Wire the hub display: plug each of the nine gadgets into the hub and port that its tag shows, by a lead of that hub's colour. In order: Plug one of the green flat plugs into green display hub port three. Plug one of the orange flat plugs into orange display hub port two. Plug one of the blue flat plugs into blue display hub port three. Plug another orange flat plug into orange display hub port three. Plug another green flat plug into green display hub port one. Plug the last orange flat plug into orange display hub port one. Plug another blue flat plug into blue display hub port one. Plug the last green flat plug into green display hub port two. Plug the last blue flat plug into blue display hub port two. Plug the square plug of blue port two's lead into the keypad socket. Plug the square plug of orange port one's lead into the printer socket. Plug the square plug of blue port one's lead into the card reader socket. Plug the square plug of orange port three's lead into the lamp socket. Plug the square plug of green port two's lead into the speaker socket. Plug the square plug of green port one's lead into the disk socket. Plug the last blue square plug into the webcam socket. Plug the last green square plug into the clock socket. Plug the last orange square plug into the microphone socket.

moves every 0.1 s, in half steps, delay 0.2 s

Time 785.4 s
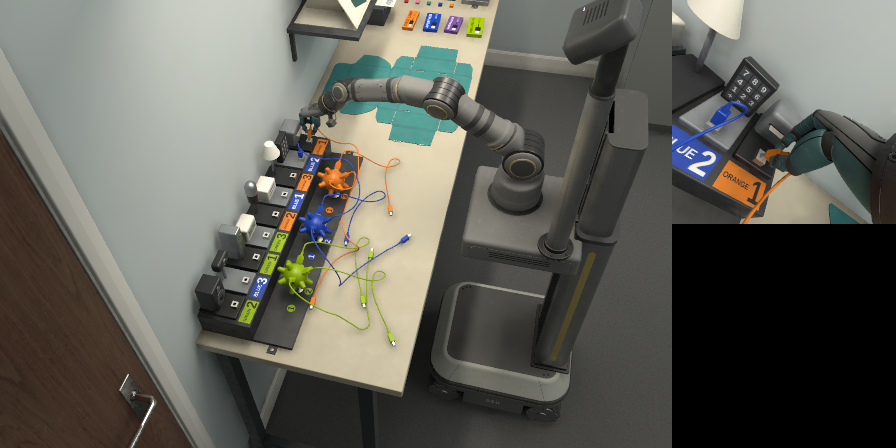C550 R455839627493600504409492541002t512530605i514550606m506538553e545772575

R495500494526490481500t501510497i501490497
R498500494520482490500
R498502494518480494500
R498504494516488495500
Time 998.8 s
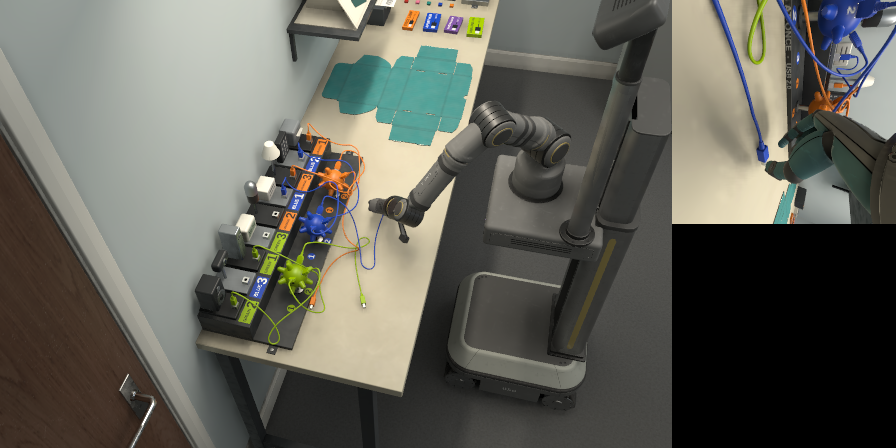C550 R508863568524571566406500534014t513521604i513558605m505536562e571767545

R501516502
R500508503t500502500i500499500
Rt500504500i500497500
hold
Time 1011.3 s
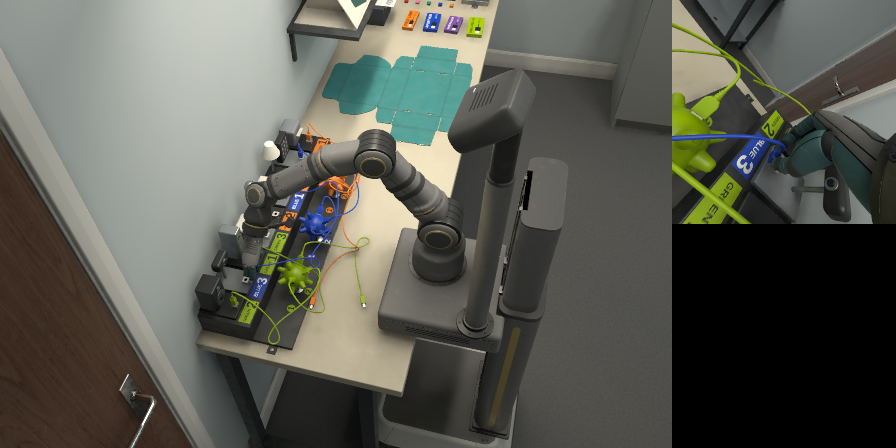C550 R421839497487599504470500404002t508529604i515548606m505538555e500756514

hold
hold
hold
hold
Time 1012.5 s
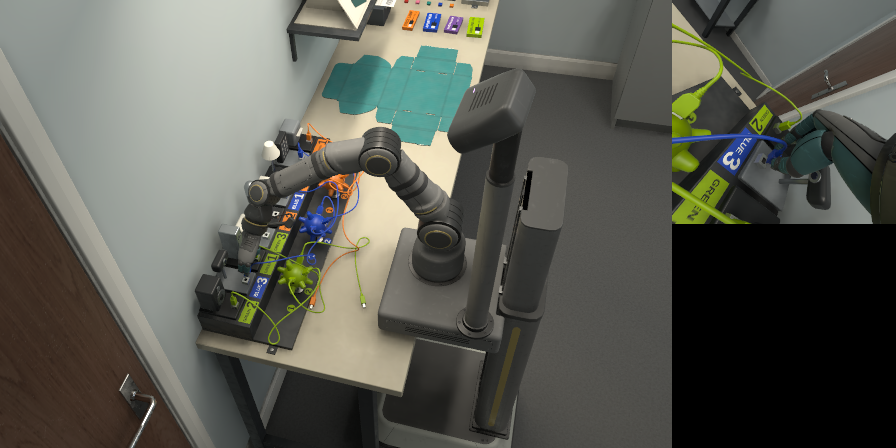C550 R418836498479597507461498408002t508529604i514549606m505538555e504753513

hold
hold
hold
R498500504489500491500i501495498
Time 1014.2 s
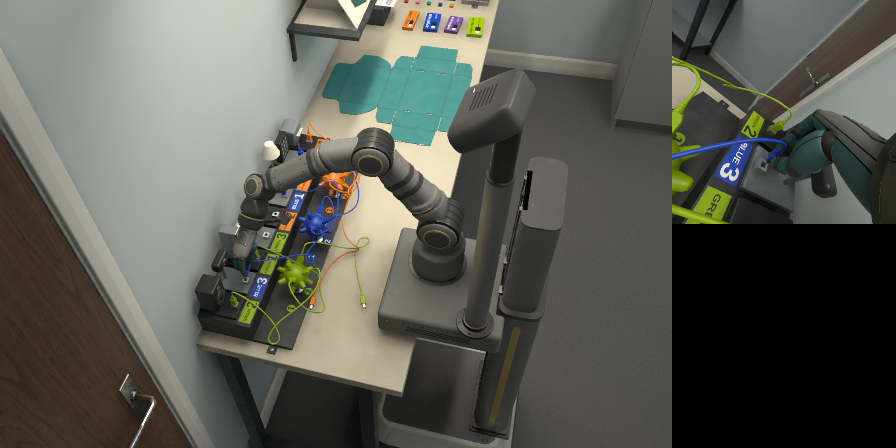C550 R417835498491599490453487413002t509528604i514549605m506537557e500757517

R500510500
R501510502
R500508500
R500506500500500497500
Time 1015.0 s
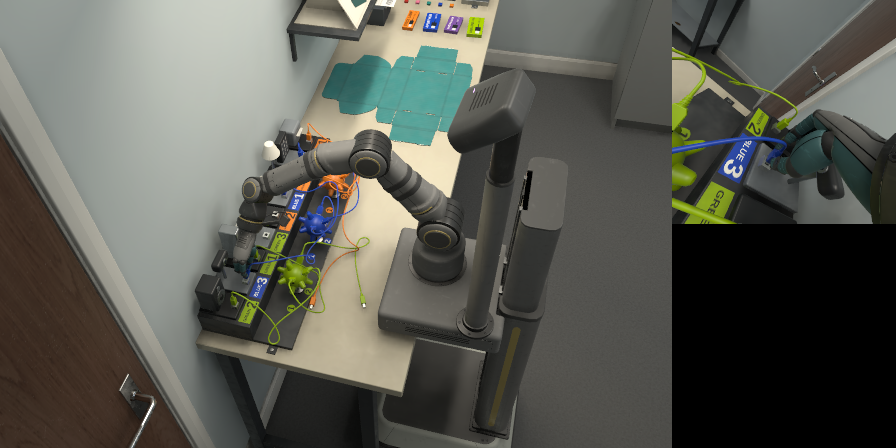C550 R417838498493600493455491411002t509528604i514549605m506537557e498758516

R490500497521494468500
R492500499517500475500
R493500500512510486500
R494500502505516494500
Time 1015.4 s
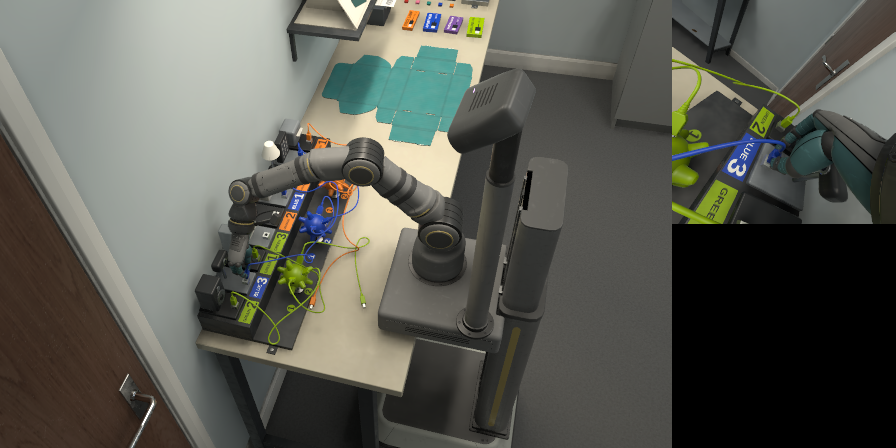C550 R416838498509600501456505410002t509528604i514549605m506537557e493762513

R495502504503518498500
R494502502502510499500
R494504502500498500500
R491504501500490500500
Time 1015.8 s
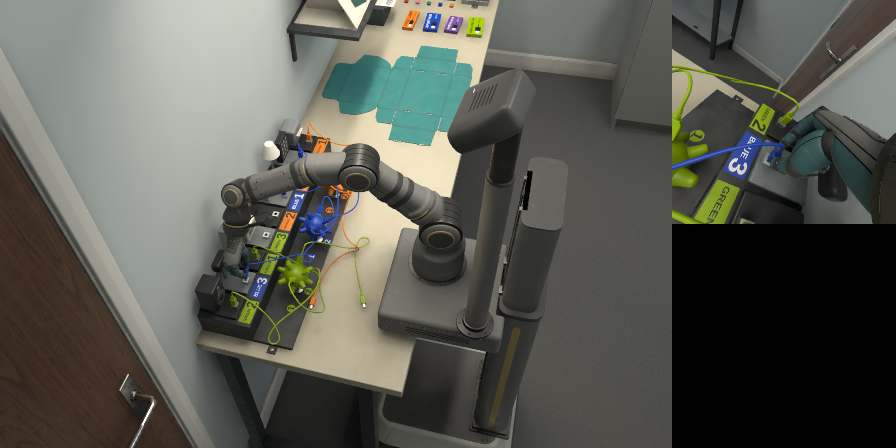C550 R415838498516599505451513414002t509528604i514549605m506537557e492763511

R491506501500490500500t501508498i501494498m500500499
R492506503500492500500t501510497i501493498
Rt500511497i501492498m500500498
Rt500512496i501491497
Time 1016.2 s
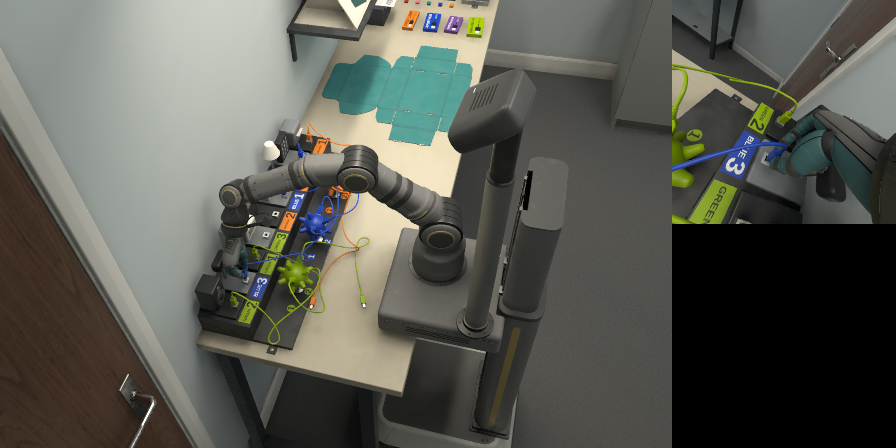C550 R414838498516599506453513413002t510528605i514549605m506537557e490765511

Rt500513496i501490497m500501498
Ri501490496
R500504500t501512496m500501498
hold
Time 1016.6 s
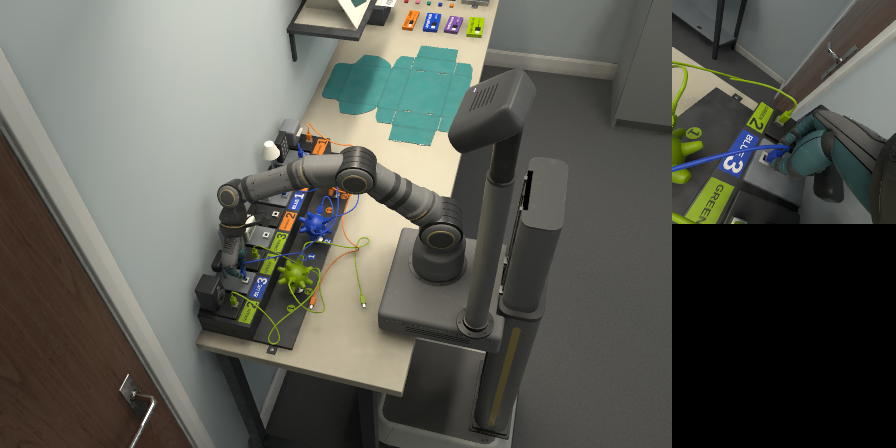C550 R414838498516599506454513412001t508529604i514548605m506537554e490765512

hold
R501498502t504510497i501492497
R501490502t504509498i501493498
R503486500t504508498i500494498
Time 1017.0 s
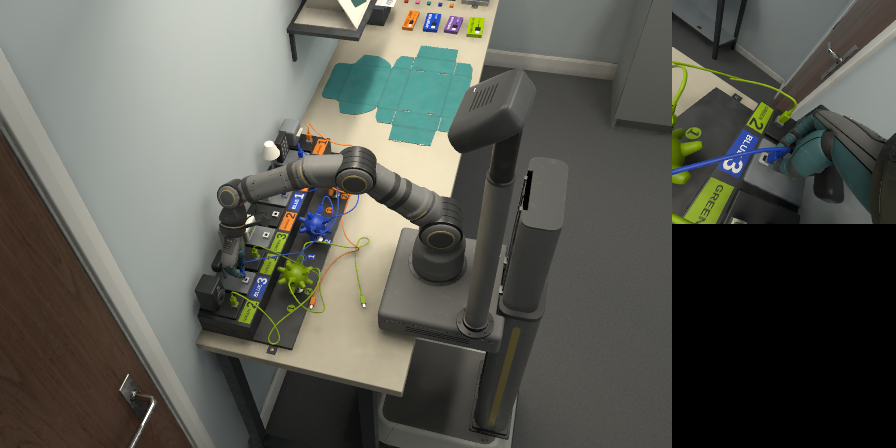C550 R414838498516599506454513412001t506529604i514547605m506538553e490765512

R506484501t505507499i500495499m500500501
R506486501t505505500i500496499m500499502
Rm500499503
R503494500
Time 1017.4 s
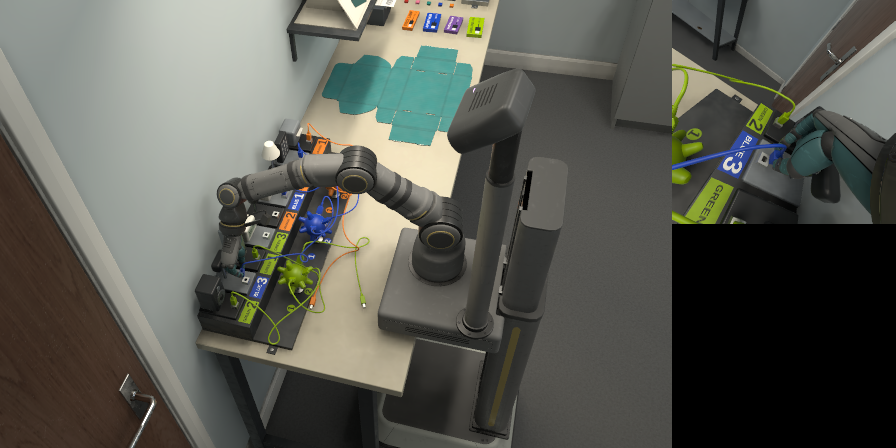C550 R414837498516599506454513412002t506529604i514548605m506538553e490765511

Rm500500502
hold
hold
hold
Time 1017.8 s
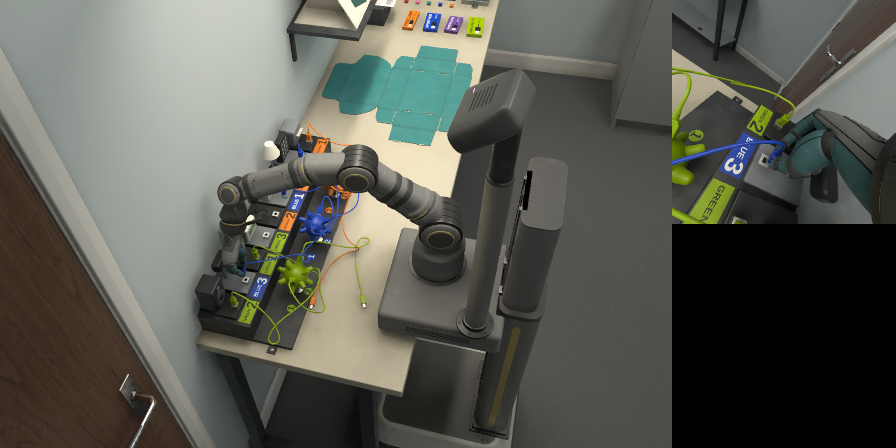C550 R414836498516599506454513412002t509528605i514549606m506537556e491764511

R506498501499496506500t502507498i501494498
R512496499498492511500t502508498i501493498
R522496499497486520500m500500499
R528496497497482527500
R530500498498480528500
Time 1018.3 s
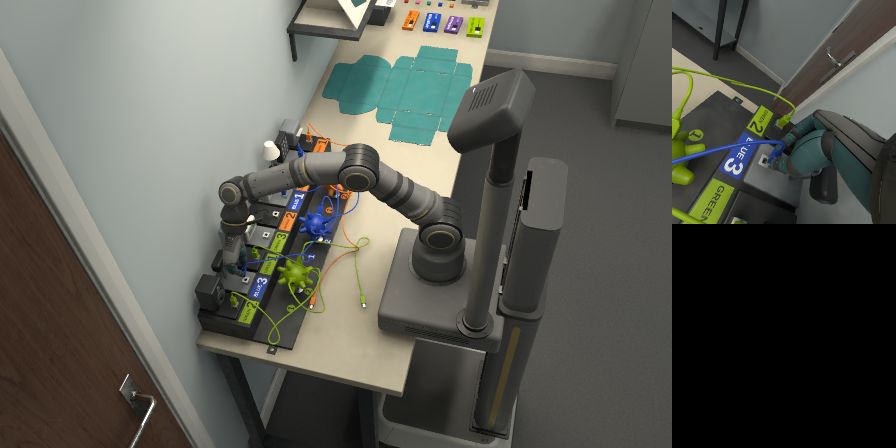C550 R415835498513599506456512411002t509529605i514549606m506537556e492763512

R533504498498480528500
R530512498498482524500
R528516497496484522500
R519522499497488517500
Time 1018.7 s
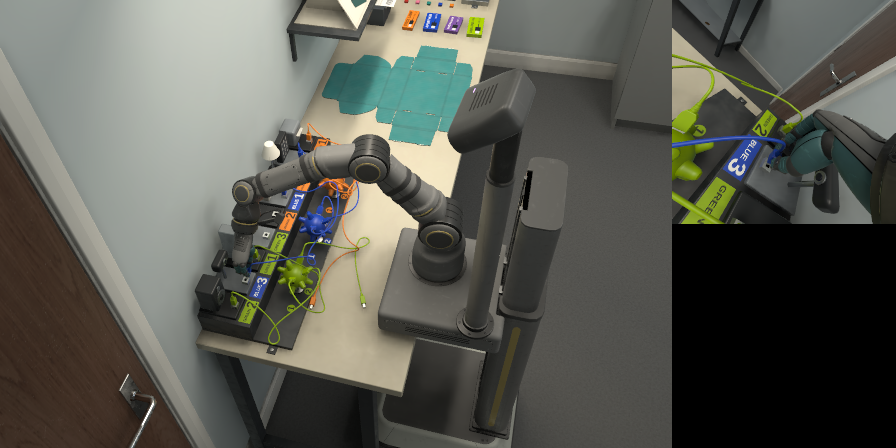C550 R419835497498600506463505407002t509529605i514549606m506537555e498758513

R511524502
R501518502e495502496
R495512504
R491502504
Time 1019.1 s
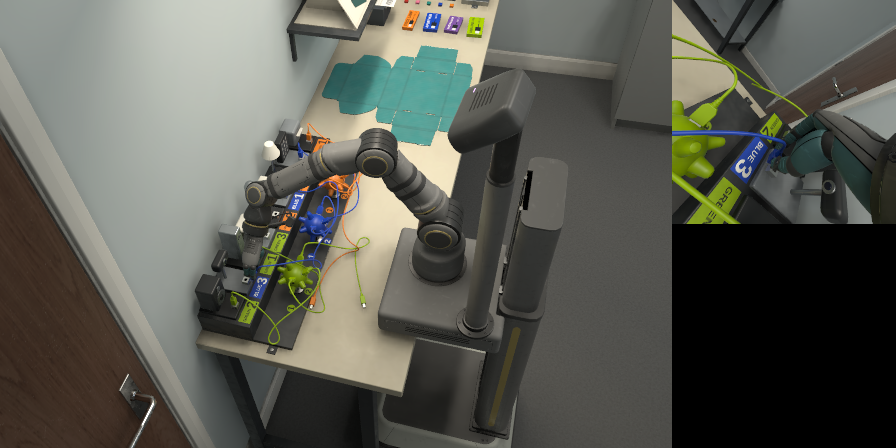C550 R422838496488599504470500405002t509529605i514549606m506537555e502755514

R488496504
R486494505
R486492505
R485494506
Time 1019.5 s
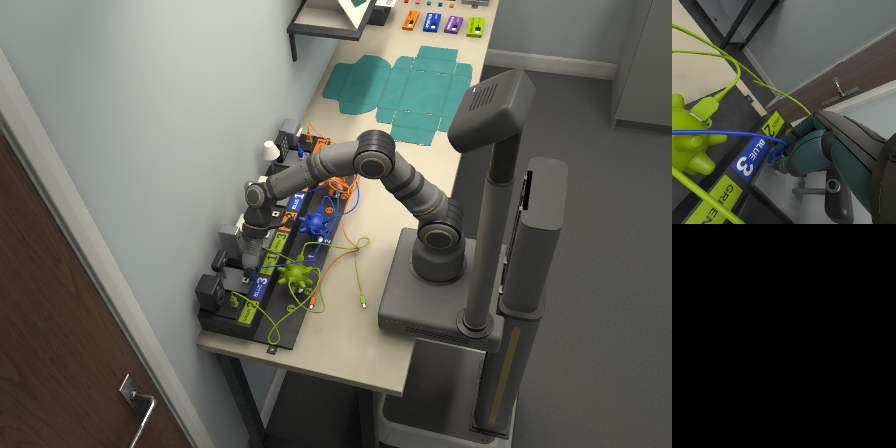C550 R421840497487599504471500404002t509529605i514549606m506537555e500756514

R485496506
R485496506
R485498506
R489498505
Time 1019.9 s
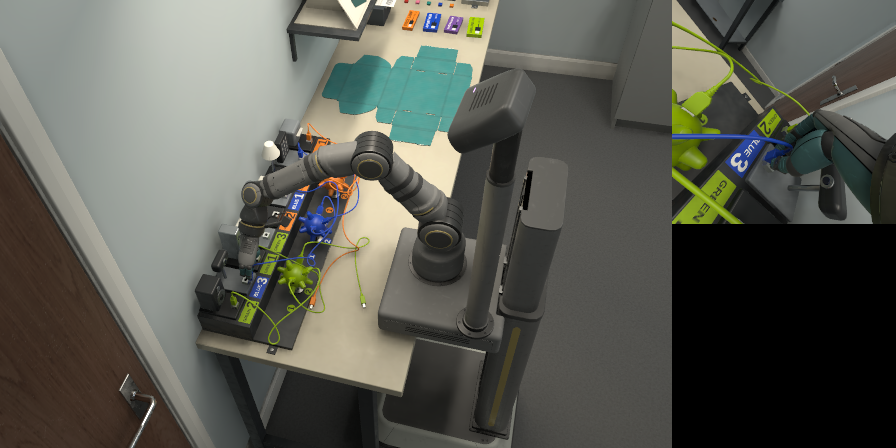C550 R419839497487599504471500404002t509529605i514549606m506537555e499757514

Rt504509498i501492498
hold
hold
hold
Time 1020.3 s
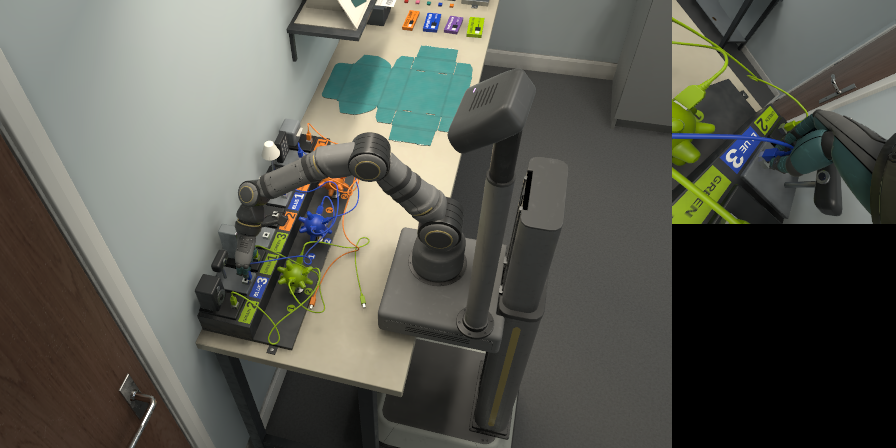C550 R417839498487599504471500404002t510529605i514549606m506537555e498758514

R507496500
R512490496500502503500
R510482497498514514500
R504478499496526525500
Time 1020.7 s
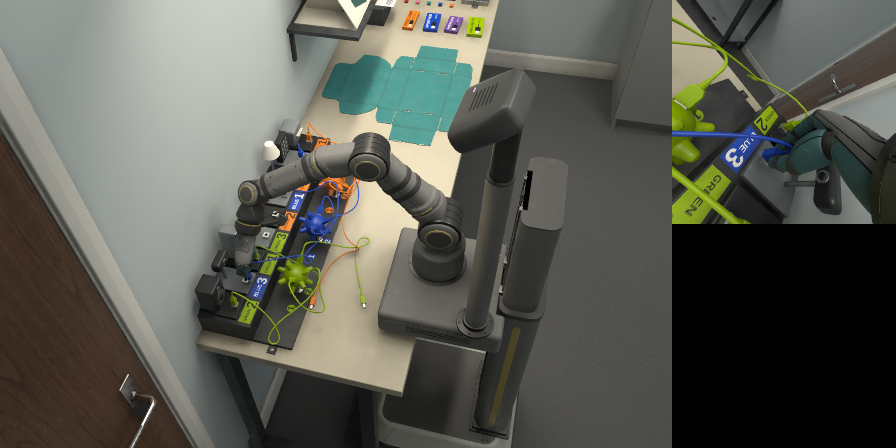C550 R417839498487599504471500404002t512529605i514549606m506537555e498758514

R501482502496530528500
R498490504495528524500
R500498503498518514500
hold
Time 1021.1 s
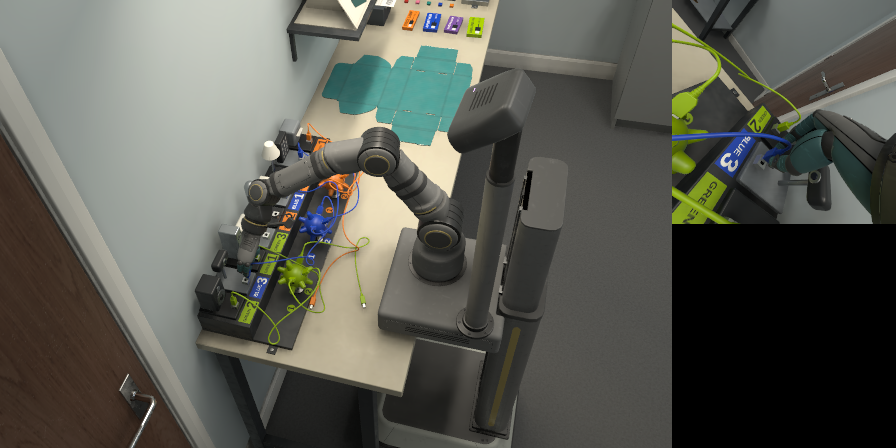C550 R418836498478597504461495408002t512529605i514549606m506537555e504754514

hold
hold
hold
R500502503498490504500
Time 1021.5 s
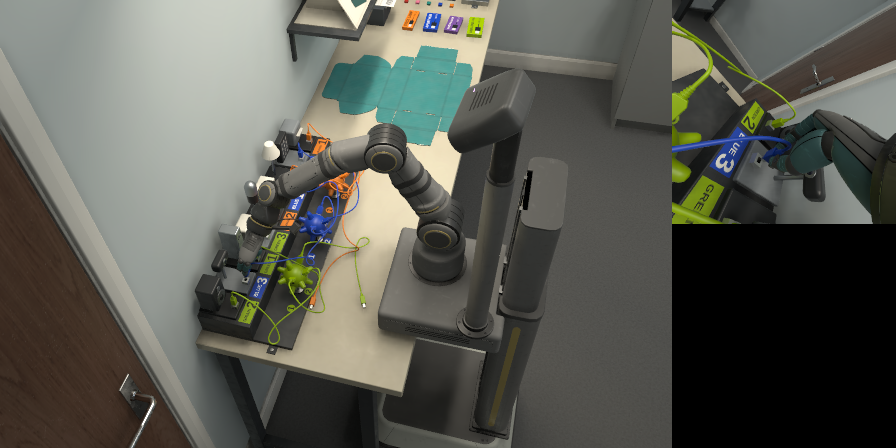C550 R417835498472596505455491411002t512529605i514549606m506537555e506752514

R499502506497482507500
R499504506496474508500
R499504506496472508500
R499506506496478505500
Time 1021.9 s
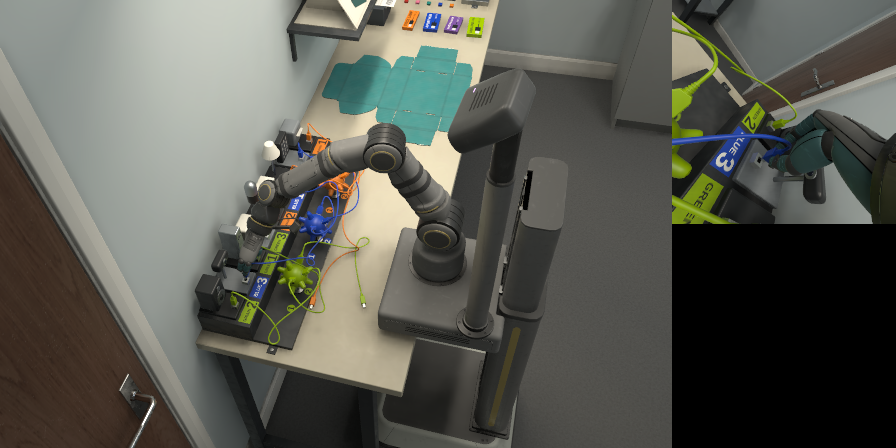C550 R417836498470595503460490409002t512529605i514549606m506537555e506752514

R501508504
R500508503
R500508500
R500506500502500499500
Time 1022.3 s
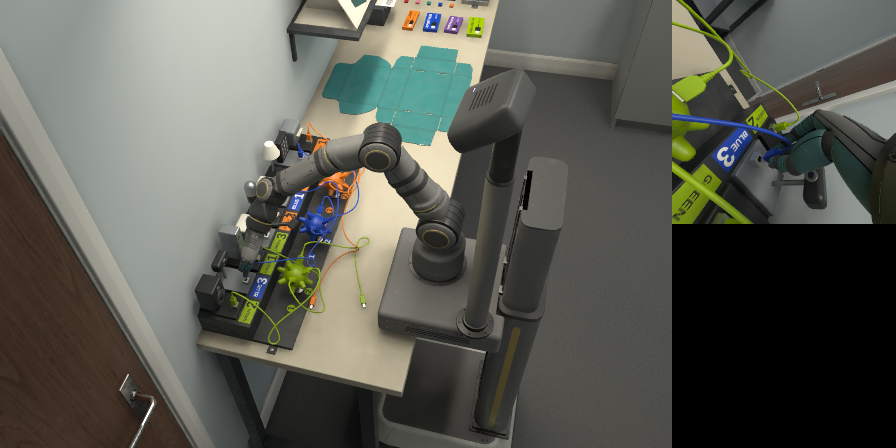C550 R417837498467595498470487405002t512529605i514549606m506537555e504754517

R500502500504502495500
R497500500507502483500
R493498497512502469500
R490498497513500463500
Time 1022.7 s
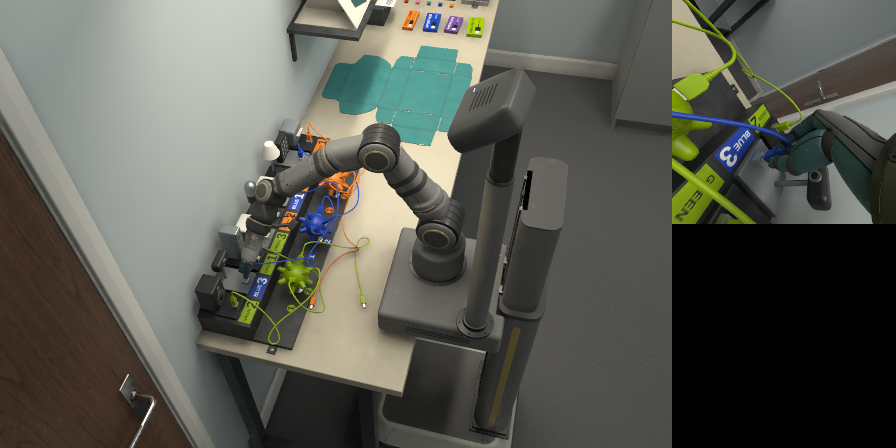C550 R417838498469595499470489405002t512529605i514549606m506537555e503755517

R490498500513500463500
R492498503508500474500
hold
R498500501
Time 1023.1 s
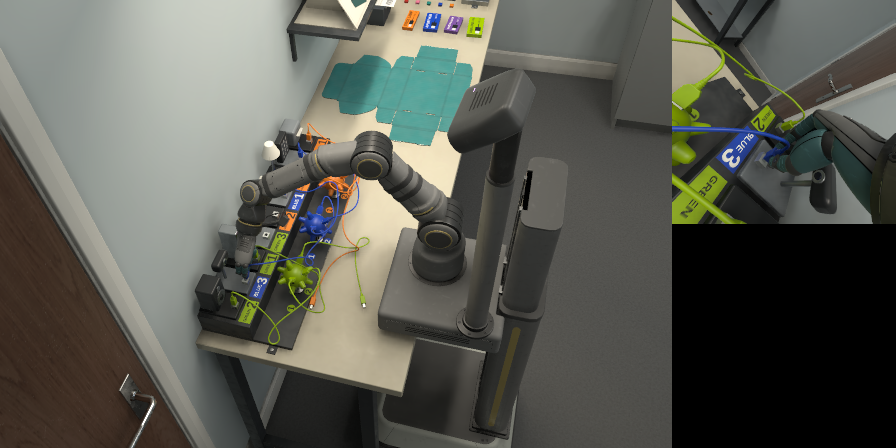C550 R416838498487599505469500405002t512529605i514549606m506537555e499757514

hold
hold
hold
R498500501501496494500
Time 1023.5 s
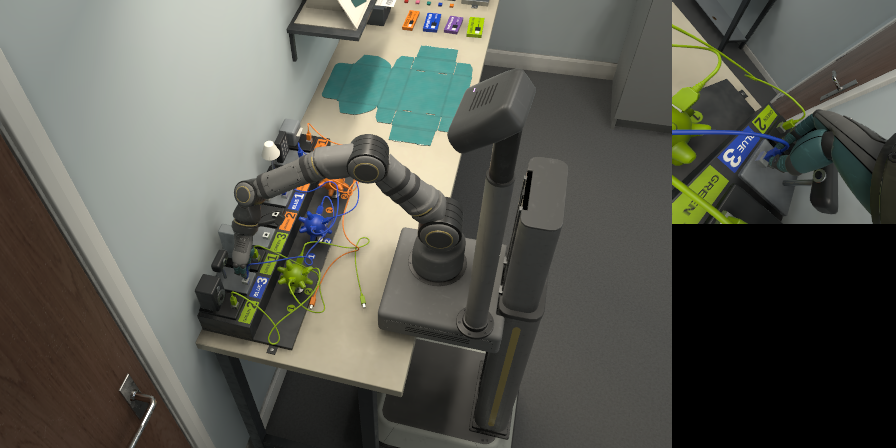C550 R416838498491599506469503405002t512529605i514550606m506537555e497759513

R497500502502494489500
R497500502501502484500
R494500502499512486500
R494502502498520487500
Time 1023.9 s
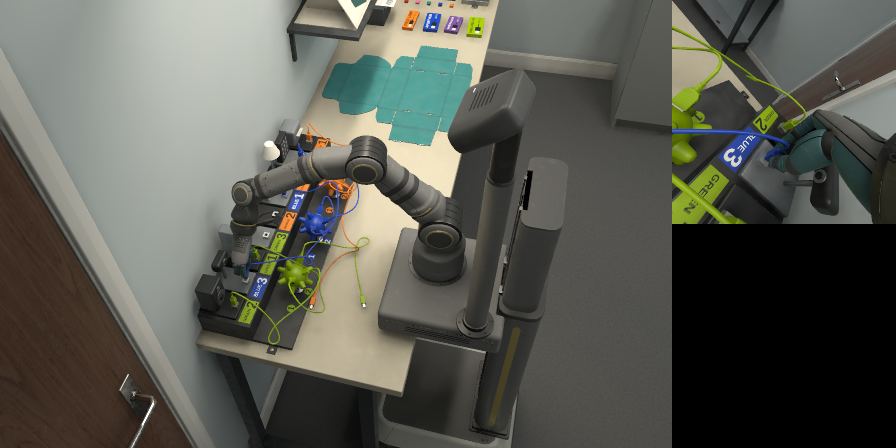C550 R416838498494600506471504404002t512529605i514550606m506537555e496760513

R494502502496522488500
R494502505494512485500
R491504504493500483500
R489506505491492484500t502510497i501490496
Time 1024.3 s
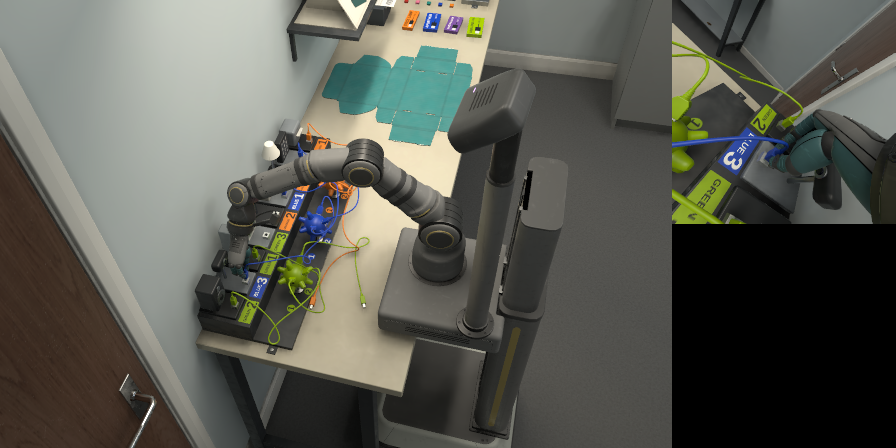C550 R415838498502600505462505408002t511529605i514549606m506537555e494761513

R488506504493490488500t502511497i501489496m500500499
R492504503494494492500t502512496i501488496
Rt503513496i502488496m500501498
Rt503514495i502486495
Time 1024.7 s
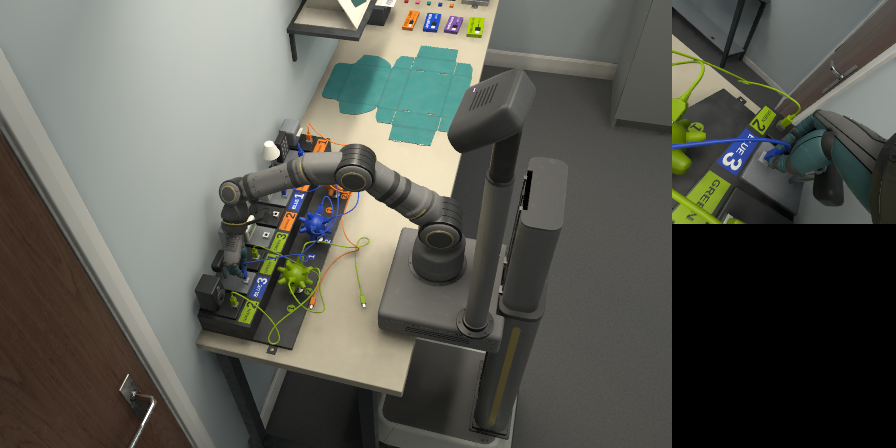C550 R414838498510600501465504406002t511529605i514549606m506537555e490766514

hold
Rm500500499
hold
hold
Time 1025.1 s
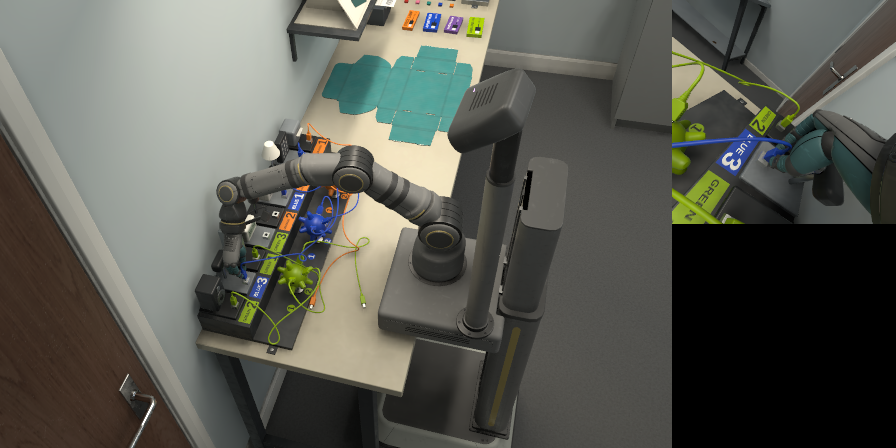C550 R414838498511599500466504406002t511529605i513549606m506538553e488767514

Rt503520493i503481492
R502502499t504524490i505477489
R503504498t504524490
Rt504524490i501476489
R504504499i504477489
R504506499
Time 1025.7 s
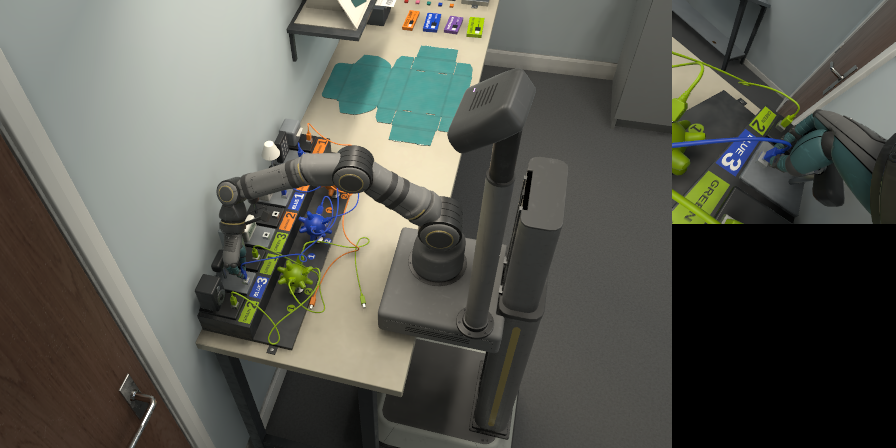C550 R414838498511599500466504406001t510530605i514548606m506538553e488767514

R501508502
R500508503
R498510504
R497510502
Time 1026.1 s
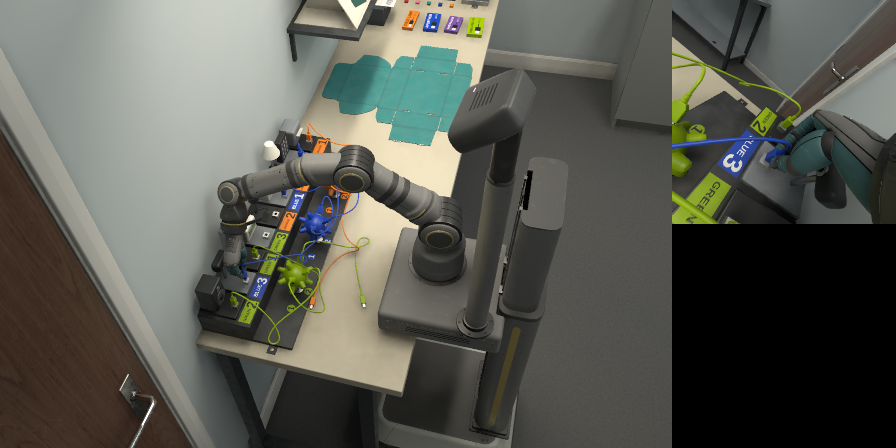C550 R414839498511599500466504406001t510530605i513548606m506538553e489767514

R500512500
R502512499
R504512499
R504512502
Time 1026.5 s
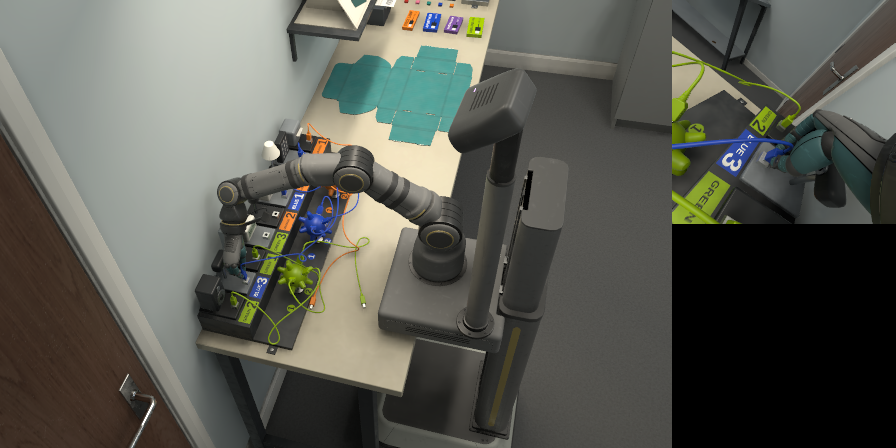C550 R414839498511599500466504406001t510530605i513548606m506538553e488767514

R502512503
R500512503t507524490
R500512503
hold
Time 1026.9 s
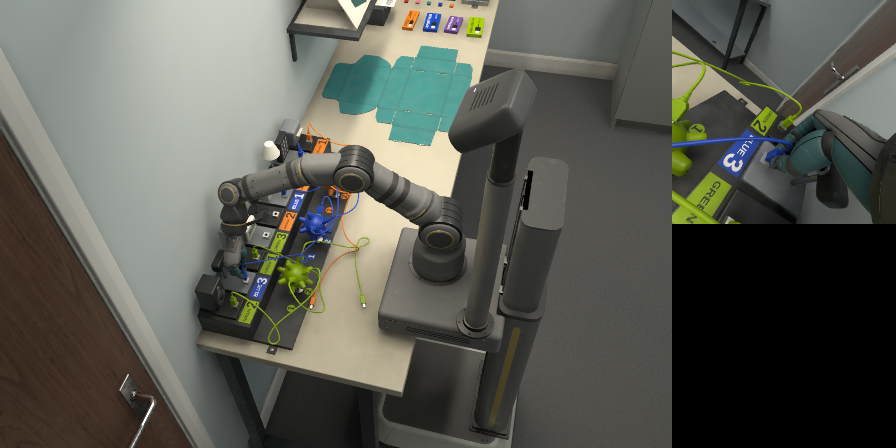C550 R414839498511599500466504406001t510530605i513548606m506538553e488767514

hold
R501512502502502499500t509533483i507469482
R501512502502506499500t509539477i508464476
R501512502502510499500
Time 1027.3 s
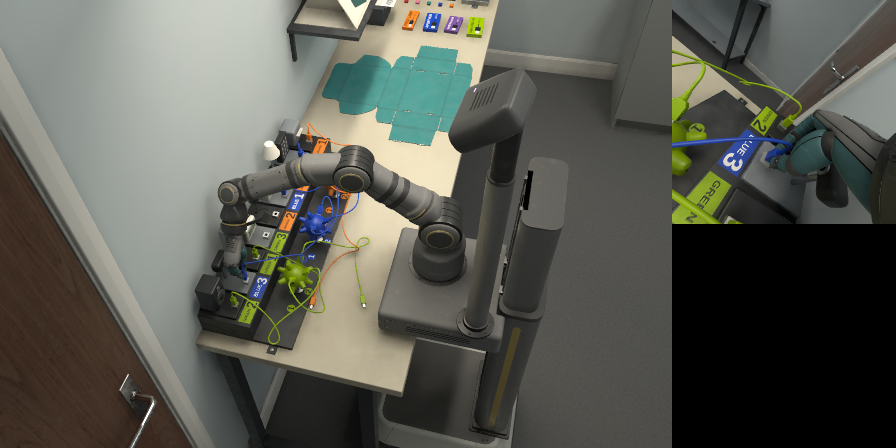C550 R414839498511599500466504406001t510530605i513548606m506538553e488767514

R502514503503512500500i509463475
Rt510539477
R501516504
R501518504
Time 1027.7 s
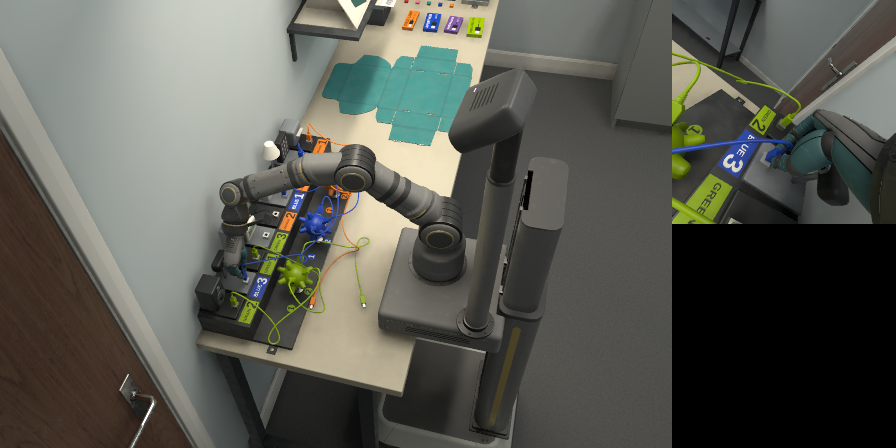C550 R414839498511599500461504408000t509531604i514548606m506538553e489766514

R502518503
R504520505
R502522506t509538477
R502520506
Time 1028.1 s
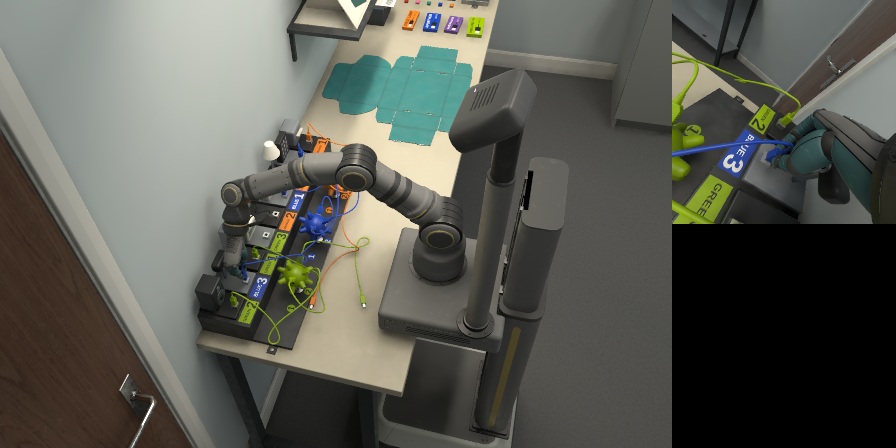C550 R414840498510599500460505409000t509531604i514548606m506538553e490766514

R502518506
hold
R500520507
hold
R500520507
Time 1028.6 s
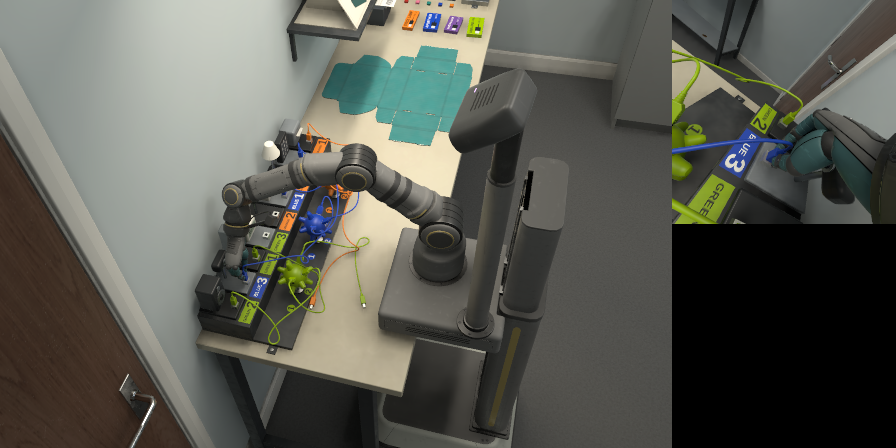C550 R414840498510599500460504408000t509531604i513548606m506538553e490766514

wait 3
R501512504
R500504503t507530485i506470483
R498502501t502511496i502489496
Rt500499500i500501500
Rt500499500
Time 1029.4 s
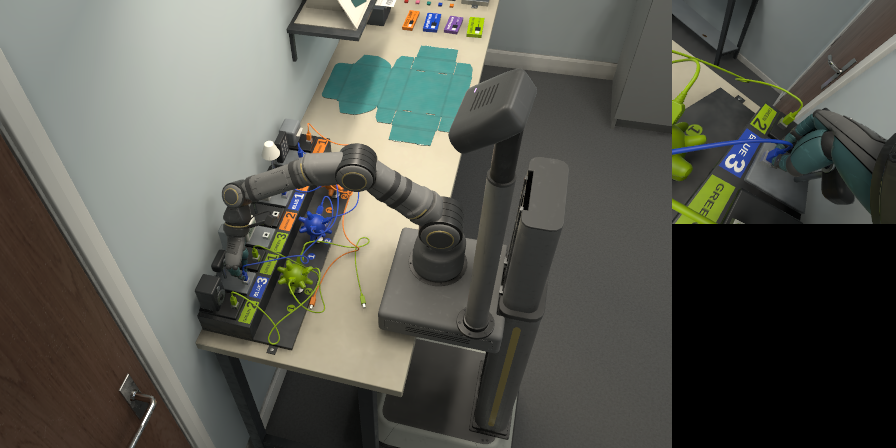C550 R414840498510599500460505409000t509531604i514549606m506538553e490766514

Rt500499500i499501500
Rt500498500i499501500
R501500502t501495499i500505499m500500501
R501500502t503489500i500510499m500500502
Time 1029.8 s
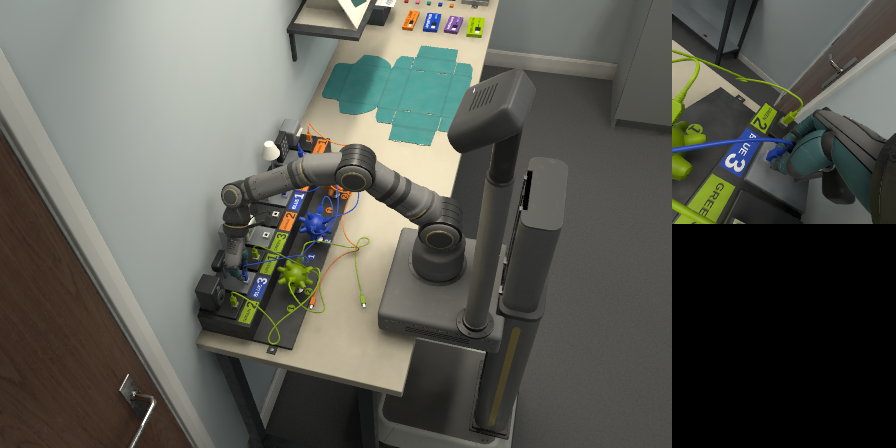C550 R414841498511599501460505408004t509528604i513551606m506538553e490766514

Rt503492500m500499506
Ri499504500m500500505
Rm500500505
Rt501500500i500499500m500500504
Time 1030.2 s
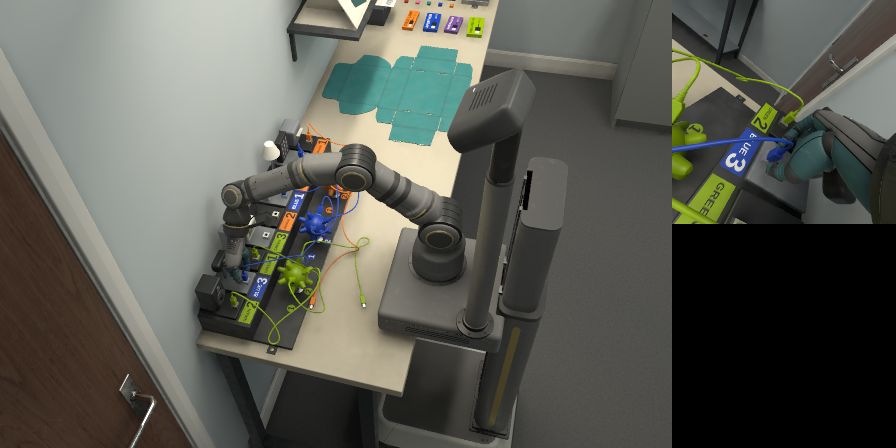C550 R414841498511599501460505408017t511520604i513560605m506537557e490766514

R501496502m500500502
R509484499m499500502
R516466495
R527436490
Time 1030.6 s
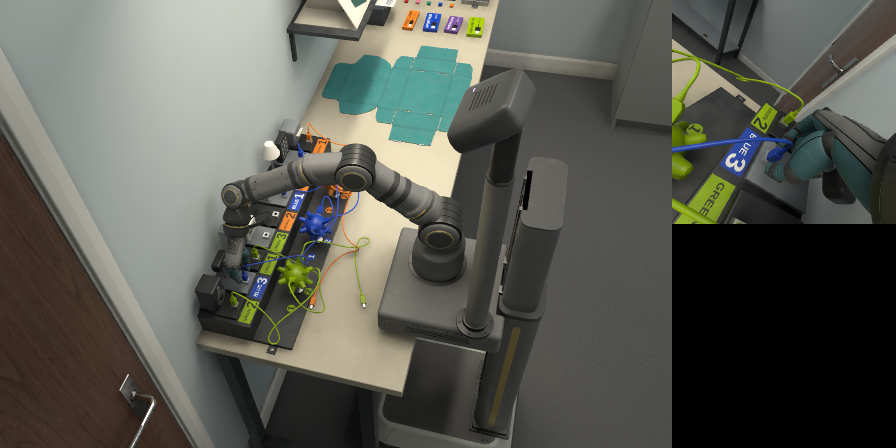C550 R414841498511599501460505408017t512519604i513560605m506537561e490766514

R535412487
R533392488
R529380492
R521376495499500498500
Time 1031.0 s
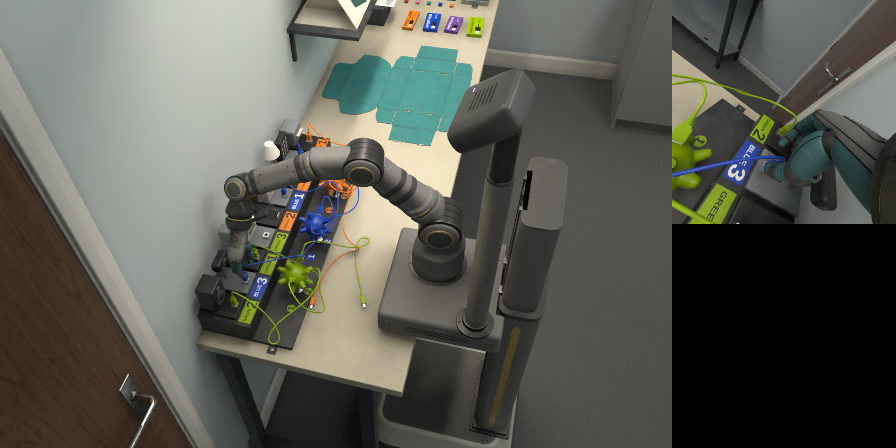C550 R418831497510599501460505408017t512519604i513560605m505537562e494761513

R516378495
R512394499
R509418499
R506448501
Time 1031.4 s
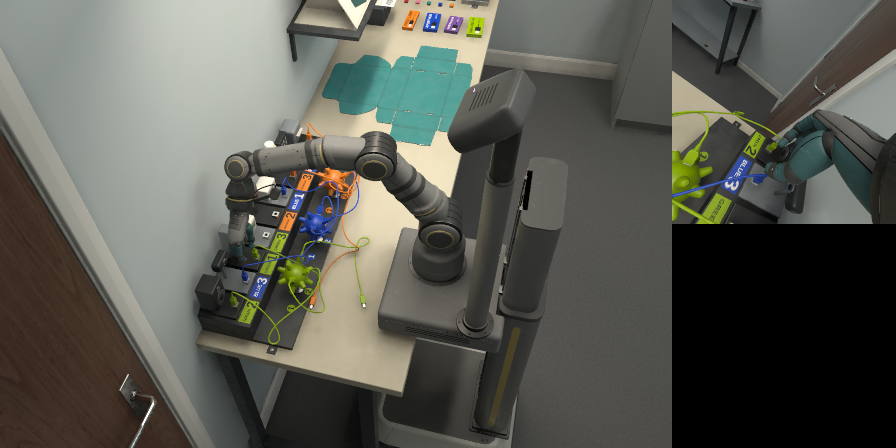C550 R422812495511599501460505409017t512519604i513560605m505537562e501755512

hold
hold
hold
hold
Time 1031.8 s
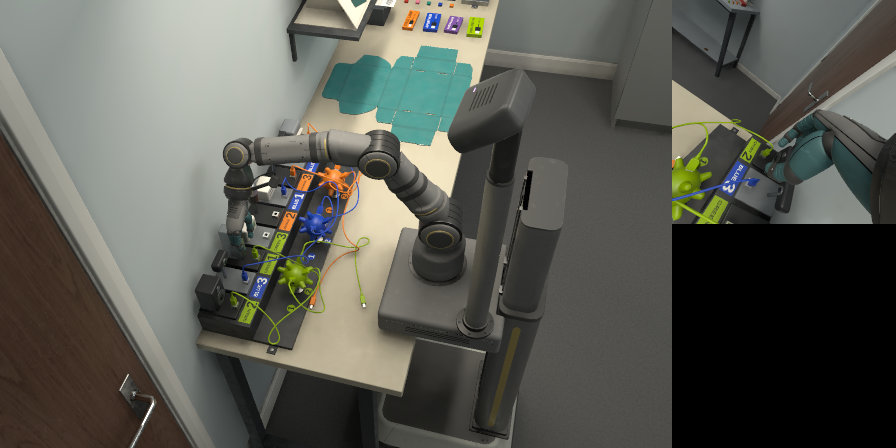C550 R423804495511599501460505408017t512519604i513560605m505537562e503754511

hold
Ri500501500
Rt500493501i499508501
Rt500483502i499519501
Rt500475500i500525499
Rt501477498i501520497
Ri501511497
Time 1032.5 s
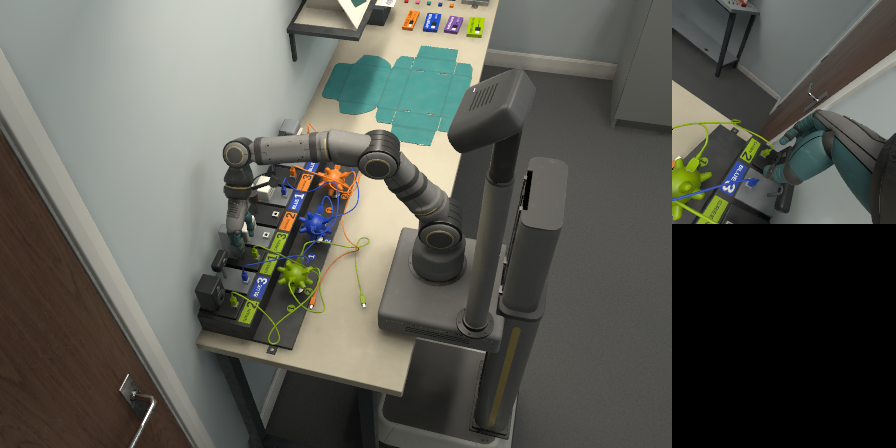C550 R423803495511599500460505408028t512512606i512569607m505537562e503754511

hold
hold
hold
hold
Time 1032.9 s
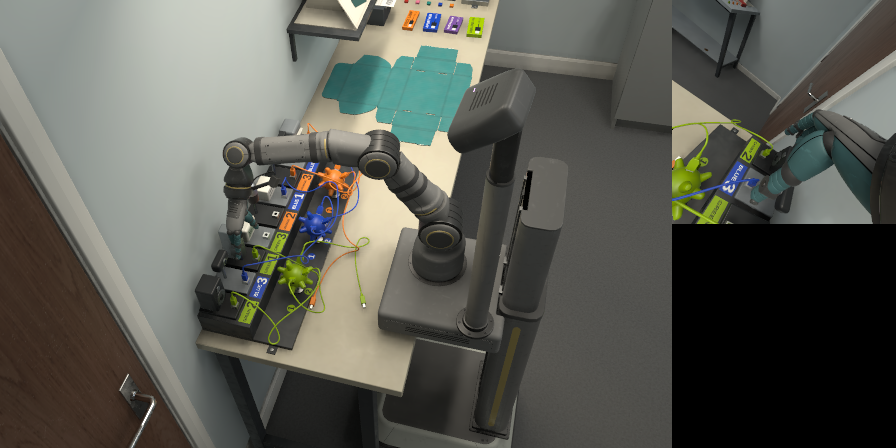C550 R423803495511599500460505408058t513491604i513585605m505537562e503754511

B500498500
B498492500
B495483500
B491472500
B489462500
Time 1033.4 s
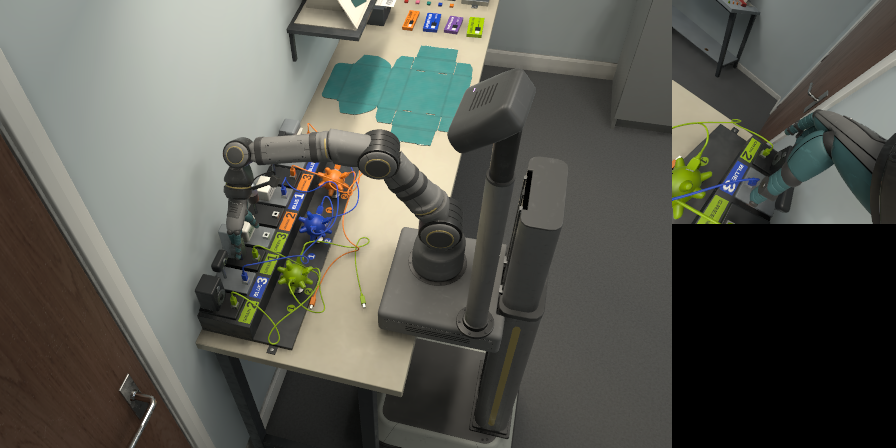C550 R423804496511599501460505408059t513490603i513585605m505537562e503754512

B486454500
B484447500
B483441500
B482437499
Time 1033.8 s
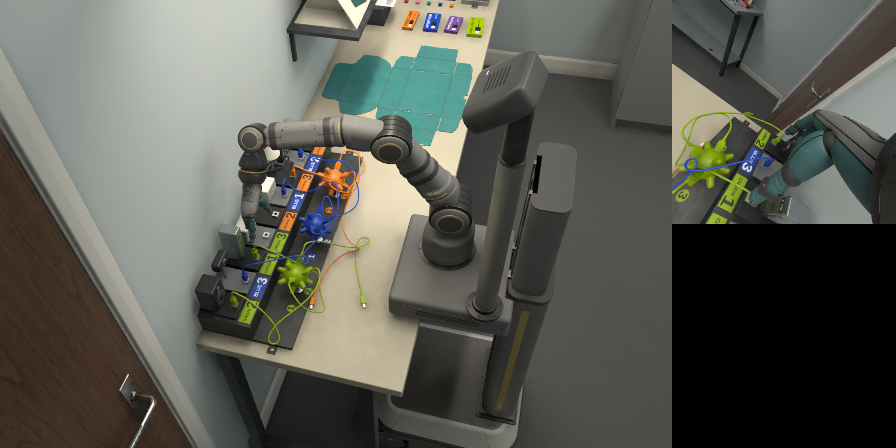C550 R432803509511599500460505408059t513490603i513585605m505537562e512754525

B481434499
B480434500
B481435500
B481437500
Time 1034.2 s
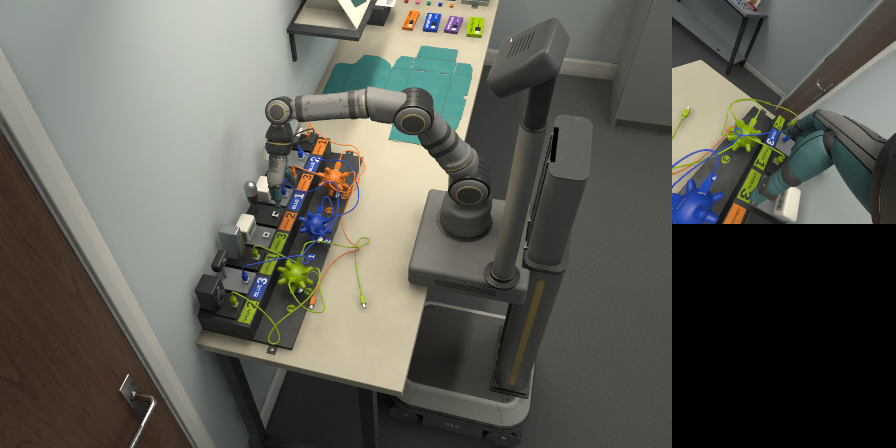C550 R446803532511599500460505409059t513490603i513585605m505537562e527754548

B483441500
B485448500
B487455500
B489464500
